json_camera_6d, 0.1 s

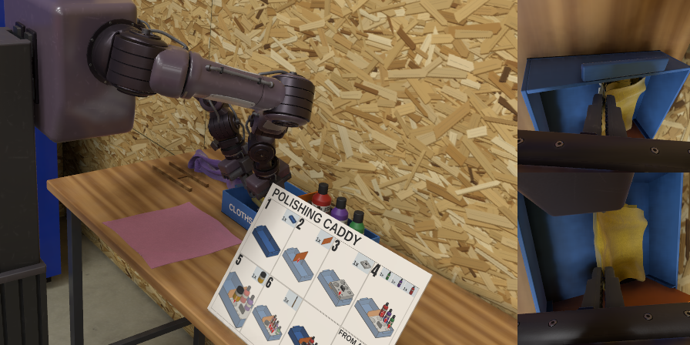R 40 85 1815, 16 72 67, 77 -52 37, 3. L -13 53 1880, 37 84 39, 77 -52 38, 4. Base. Camera 846, 8 -92 -39
{"right": {"position": [0.040, 0.085, 1.815], "rotation": [-0.616, -0.461, 0.638, 0.771, -0.516, 0.372], "gripper": 0.003}, "left": {"position": [-0.013, 0.053, 1.880], "rotation": [-0.519, -0.161, 0.840, 0.769, -0.516, 0.377], "gripper": 0.004}, "base": [0.000, 0.000, 0.000]}

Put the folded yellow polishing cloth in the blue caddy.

{"right": {"position": [0.033, 0.095, 1.814], "rotation": [-0.624, -0.462, 0.630, 0.764, -0.531, 0.367], "gripper": 0.002}, "left": {"position": [-0.021, 0.064, 1.878], "rotation": [-0.516, -0.166, 0.840, 0.766, -0.528, 0.366], "gripper": 0.000}, "base": [0.000, 0.000, 0.000]}
